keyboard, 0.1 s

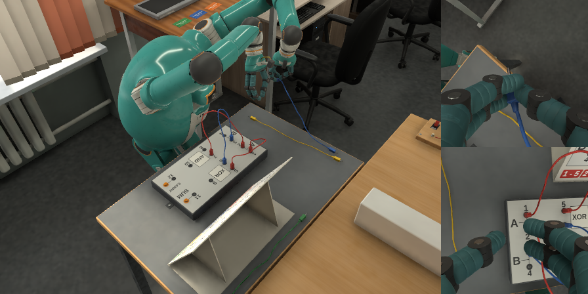R 97 847 1096, 11 92 -37, -68 -20 -70, 17, tips 0 -17 145, 12 16 147, -12 16 147. L 194 926 1312, -12 95 27, 98 15 -9, 0, tips 0 8 144, 12 0 143, -12 -12 147. Base. Camera 1109, -4 71 70, 100 5 0

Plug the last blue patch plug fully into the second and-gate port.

R> d17 f8 s2 k1 q2 l1 L> d13 w5
